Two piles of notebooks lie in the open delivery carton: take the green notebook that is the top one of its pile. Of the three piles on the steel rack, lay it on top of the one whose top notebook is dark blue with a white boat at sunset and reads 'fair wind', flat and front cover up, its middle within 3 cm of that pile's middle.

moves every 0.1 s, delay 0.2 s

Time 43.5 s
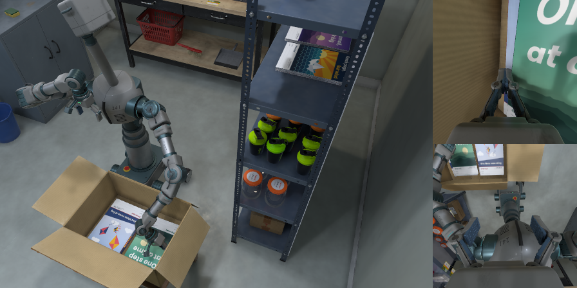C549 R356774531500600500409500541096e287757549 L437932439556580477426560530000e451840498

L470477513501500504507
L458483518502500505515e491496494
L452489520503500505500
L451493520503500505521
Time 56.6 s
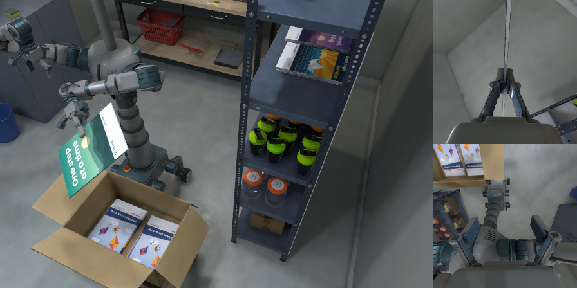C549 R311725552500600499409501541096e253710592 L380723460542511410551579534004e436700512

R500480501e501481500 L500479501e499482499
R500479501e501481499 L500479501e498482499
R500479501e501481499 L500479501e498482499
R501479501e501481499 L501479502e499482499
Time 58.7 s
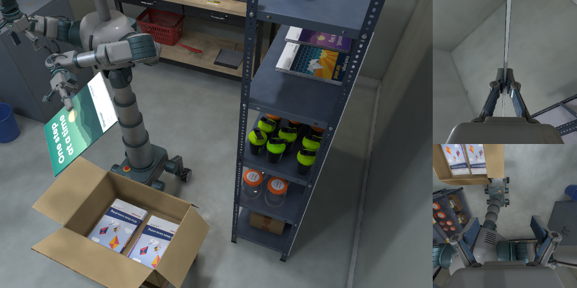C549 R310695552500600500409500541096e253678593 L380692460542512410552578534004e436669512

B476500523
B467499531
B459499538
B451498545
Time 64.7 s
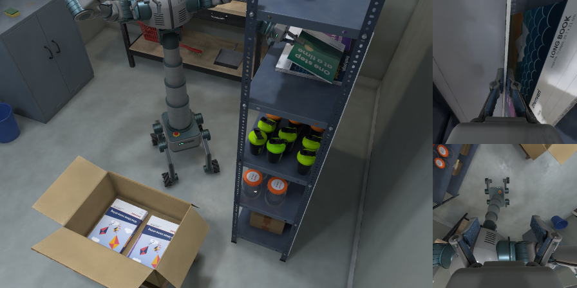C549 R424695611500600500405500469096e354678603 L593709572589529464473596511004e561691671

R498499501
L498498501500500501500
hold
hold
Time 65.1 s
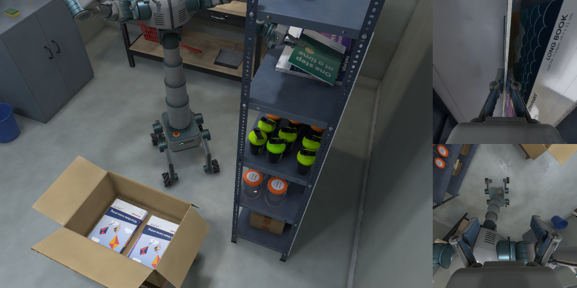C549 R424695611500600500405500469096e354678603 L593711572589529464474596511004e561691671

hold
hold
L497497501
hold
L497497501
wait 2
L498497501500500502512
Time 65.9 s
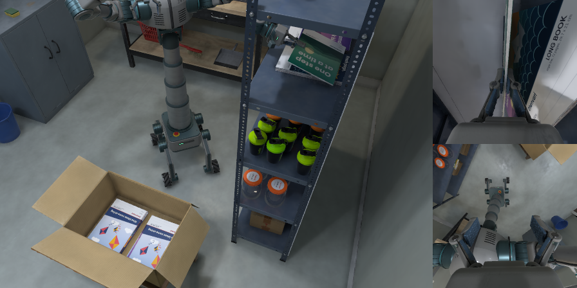C549 R424695611500600500405500469096e354678603 L593711572589529464473596511004e561691671

L499498501501500504520
L499503501503500508500
L499507501504501511500
L499508501505501512500
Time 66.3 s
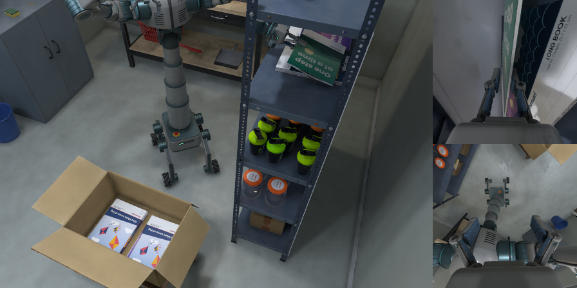C549 R424695611500600500405500469096e354678603 L593712572586536465466593513024e561691671

L499508501505500513500
L499505501505500513500
L498503501505500512506
L495500503505500511500e494495493
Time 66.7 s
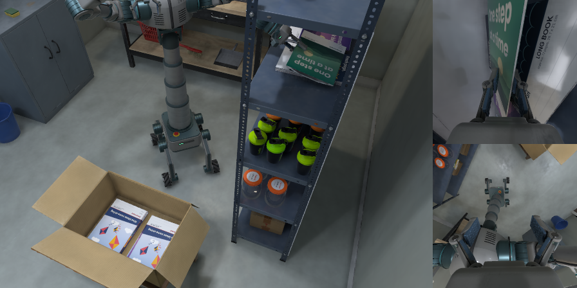C549 R424695611500600500405500469096e354678603 L593716572576556468448583521024e561692670

L490497504504500509500
L485496506503500507500
L481499508502500506500
L478498510501500504500
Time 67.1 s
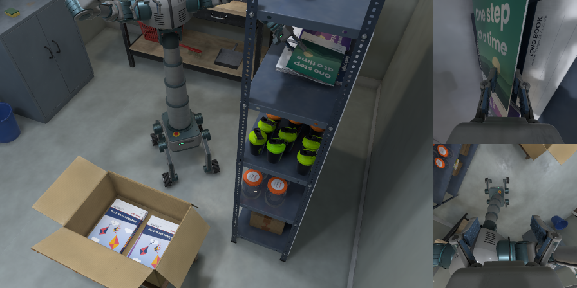C549 R424695611500600500405500469096e354678603 L590716573569567472438575526030e559690669

L476497511500500501504
L471491512499499497500
L467485513498499493512
L468482513497500492500
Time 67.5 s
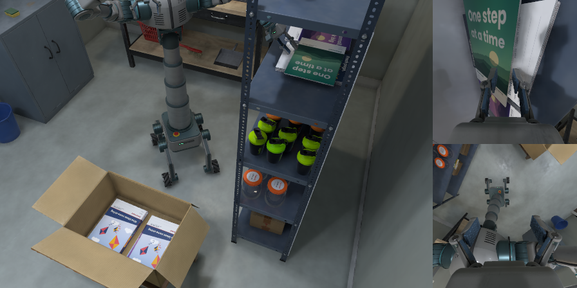C549 R424695611500600500405500469096e354678603 L580715578568568472437574525034e560688671

L471482512496500491512e496489503
L469481513496499490500e493487500
L465479514496499489515e491487497
L463477514496500488500e490486496
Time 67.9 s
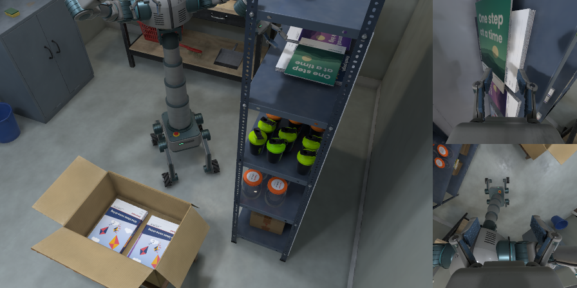C549 R424695611500600500405500469096e354678603 L567708583577556468448583521053e559683673

L464477514495500488509e488485495
L471482512496499490500e487483496
L480487508497499493500e487483497
L490493504e491489498
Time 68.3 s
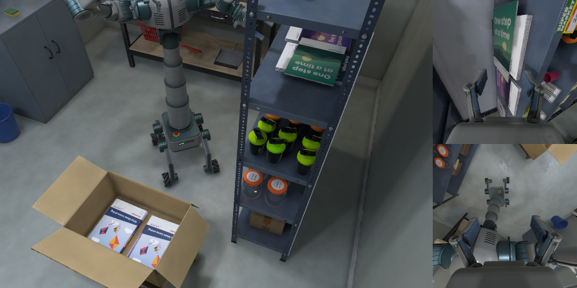C549 R424695611500600500405500469096e354678603 L553699589585540465463592515070e554677673

L497497502
hold
hold
hold
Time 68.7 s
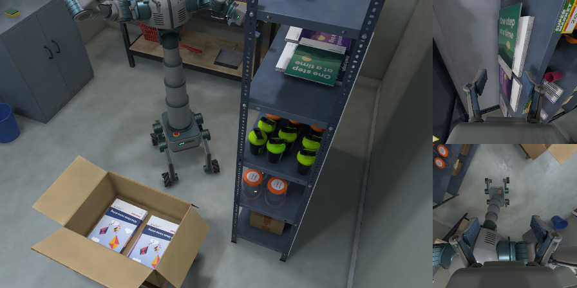C549 R424695611500600500405500469096e354678603 L550698590586538465465593514070e552674673

hold
L499499502
hold
hold
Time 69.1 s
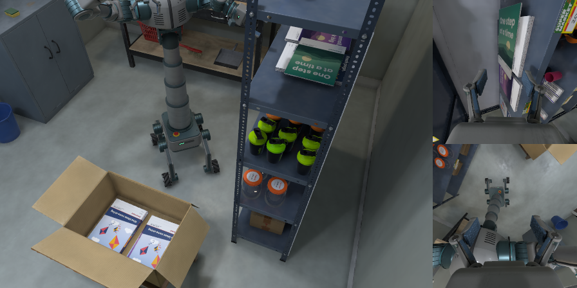C549 R424695611500600500405500469096e354678603 L550698590586538465465593514070e552674673

hold
hold
hold
hold
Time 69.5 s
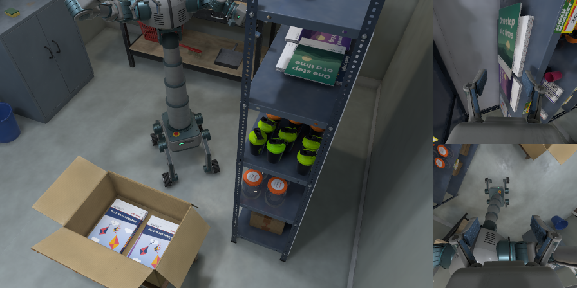C549 R424695611500600500405500469096e354678603 L550698590586538465465593514070e552674673

done
